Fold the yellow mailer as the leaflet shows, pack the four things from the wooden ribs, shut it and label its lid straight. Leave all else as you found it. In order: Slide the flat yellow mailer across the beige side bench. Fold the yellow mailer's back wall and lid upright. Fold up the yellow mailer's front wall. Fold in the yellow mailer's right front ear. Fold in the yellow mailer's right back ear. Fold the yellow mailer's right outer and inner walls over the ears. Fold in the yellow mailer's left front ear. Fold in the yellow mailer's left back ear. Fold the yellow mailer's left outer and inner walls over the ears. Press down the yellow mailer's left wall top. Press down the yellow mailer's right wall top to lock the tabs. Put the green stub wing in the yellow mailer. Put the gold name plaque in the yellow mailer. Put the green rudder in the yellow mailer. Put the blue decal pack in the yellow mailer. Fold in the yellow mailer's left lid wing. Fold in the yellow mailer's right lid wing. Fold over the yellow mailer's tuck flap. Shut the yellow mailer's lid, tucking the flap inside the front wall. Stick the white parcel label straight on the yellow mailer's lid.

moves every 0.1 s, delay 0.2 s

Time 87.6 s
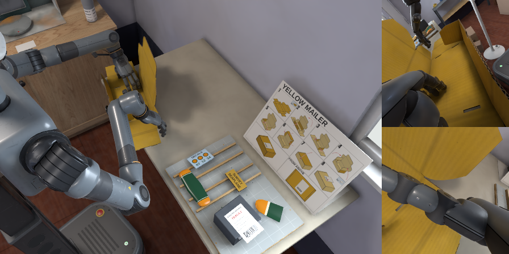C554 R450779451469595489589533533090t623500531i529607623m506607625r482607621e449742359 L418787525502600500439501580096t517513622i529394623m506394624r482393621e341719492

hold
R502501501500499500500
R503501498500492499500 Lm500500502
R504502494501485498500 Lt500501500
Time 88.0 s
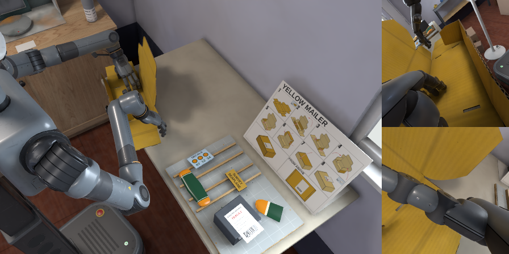C554 R450779451469595489589533533090t623500531i529607623m506607625r482607621e449742359 L418787525502600500440502580096t517513622i529394623m506393624r482393621e341720492

R506503492501482499500
R507503491501481499500e516491482
R507502493501481498500
R507502494501481498500 Lm500499502
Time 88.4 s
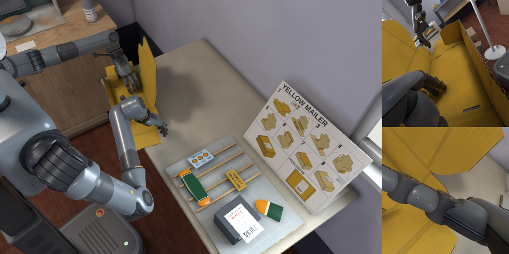C554 R451779448474595484580530552090t623500531i529607623m506607625r482607621e453741354 L418787525502600500439502580096t517513622i529394623m506393624r482393621e342720492

R508502494501482499500
R510502495501482499500
R515501499501481499500
R521500504500481500500
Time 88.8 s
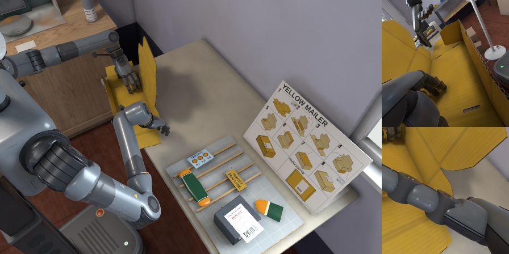C554 R454780444482596480563527573090t623500531i529607623m506607625r482607621e459736347 L418787525503600499439502580096t517513622i529394623m506393625r482393621e342720492

R526500512500483500500
R525499519500485500500
R510498525500491500500
R490498527500498500500 Lm500498501
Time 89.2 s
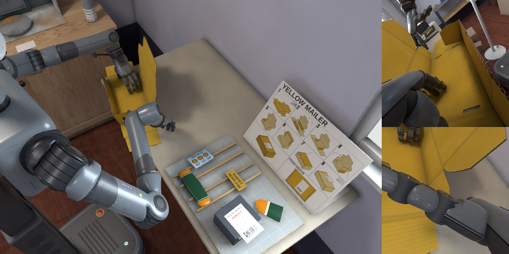C554 R463780446490597477541526588090t623500531i529607623m506607625r482607621e465731345 L418787525503600499439502580096t517513622i529394623m506394625r482393621e342720492

R473500516500503500500
R465501503500507500500 L500511500
R464501498500510501500i500499500
R466501502499513501500 Lm500499501
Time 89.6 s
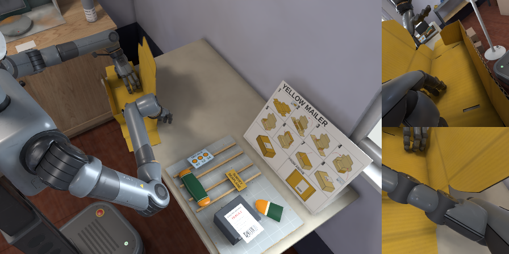C554 R457779454490597476539526588090t623500531i529607623m506607625r482607621e465731354 L418787526503600499440502580096t517513622i529394623m506393625r482393621e341720492

R468501509499516501500e483511517
R470501515498518501500i500496502
R474501519498518501500i499494502
R478502521499518501500i499494502 Lm500497500
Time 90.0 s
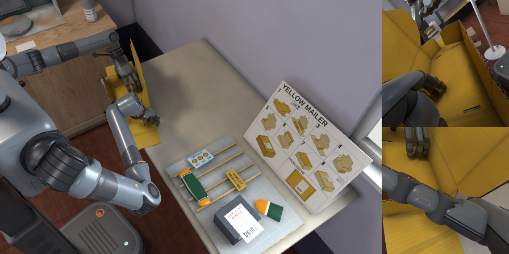C554 R444779454485596478554526580089t623500531i529606623m506607625r482607621e458737358 L419787525502600500439502580096t517513622i529394623m506394625r482393621e342720492

R482503522500518500500i499494502
R484504524500518499500i499494502e486499530 Lm500498501
R488506528501517499500i500498501e496490533
R494507531501515498500i501507498e501485534
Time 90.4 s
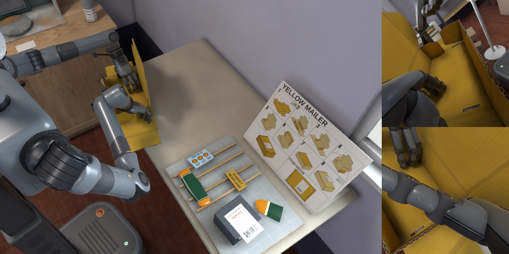C554 R433779464478596483576528559086t623500531i528599626m506607625r482607621e449740369 L418787526502600500439502580096t517513622i529394623m506393624r482393621e342720492

R504508533501511498500i501513496e499486532
R511507532501507499500i501512496e495489526
R509504521501503500500i501512495m500501499e496493515
R504502508i501507497 Lm500499501
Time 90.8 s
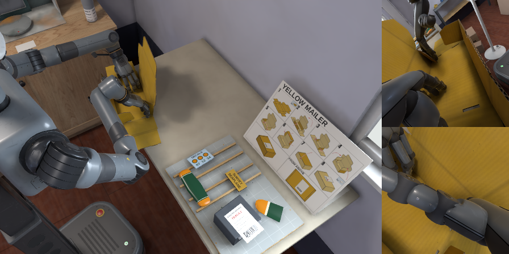C554 R432782477478597489587525542089t623500531i529605624m506607625r482607621e448735384 L418787526502600500439502579096t517513622i529394623m506392624r482393621e341720492

Ri500501500
Ri500496501 Lm500500502
Ri499492503 Lt500499500
Ri499495502m500500501
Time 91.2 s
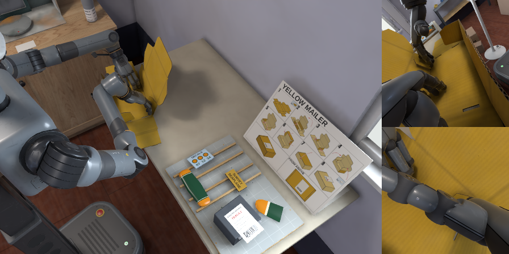C554 R433782481478597490588524541092t623500531i529610622m506607624r482607621e446733388 L418787526502600500439502579096t517513622i529394623m506392624r482393621e342719492

Rm500501501
Ri500501499m500501501
Ri500502499 Lt500501500
R501502498m500501500
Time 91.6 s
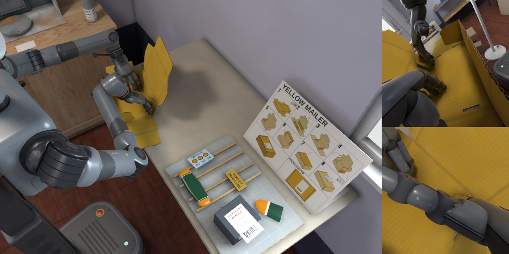C554 R433782481478597490588524541089t623500531i529604624m506607625r482607621e447734387 L418787526503600499439502579096t517512622i529394623m506393625r482393621e342719492

R496501483499498501500i500499501m500501499
R493500466498494502500m500501498
R500499456499490502500i500496501m500500499 Lm500500501
R510499454500487501500i500502499e523505453
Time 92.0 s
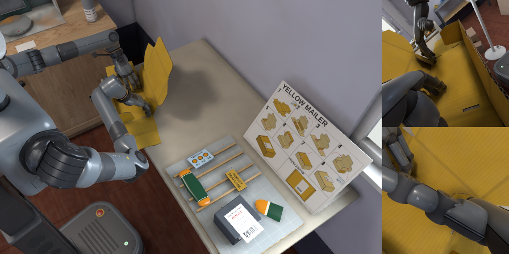C554 R431782475478597489587525543089t623500531i529605624m506608625r482607621e447735385 L418787526503600499439502580096t517513622i529394623m506392625r482393621e342719492

R514497459502485499500e522501453 Lt500499500
R513495466504483496500i500501500e517499455
R511494470505483494500e517494457
R510495472506483494500i500499500
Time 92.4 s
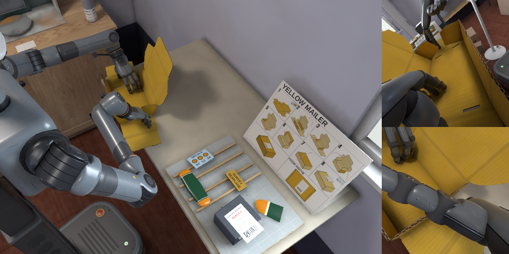C554 R434781456481597487576523560090t623500531i529606623m506608624r482607621e455738365 L418787525502600499439502580096t517513622i529394623m506393625r482393621e342719492

R511495473506483495500i500501499
R512495473506483495500i500502499 Lt500501500
R512494474506483494500i500499500
R511494477506484494500i500497501
